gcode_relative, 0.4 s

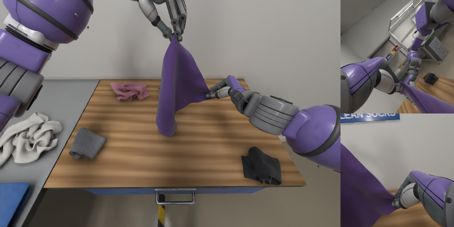R 537 -144 977, 46 55 -70, 88 -40 27, 0, tips 14 37 126, 17 53 126, 4 50 126, -12 47 122. L 510 -13 1174, 2 -47 -88, 37 82 -43, 0, tips 18 -40 125, 16 -54 126, 4 -45 124, -13 -47 122. Base. Head 0 50. Camera 166 0 1301, 64 0 -77, 0 -100 0

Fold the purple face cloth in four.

T1 G91 G1 X-2.8 Y-26.9 Z25.3 A-9.5 B-0.2 C10.2 S0.0
T2 G91 G1 X-22.0 Y11.1 Z-13.5 A-2.1 B-4.8 C-2.3 S0.1
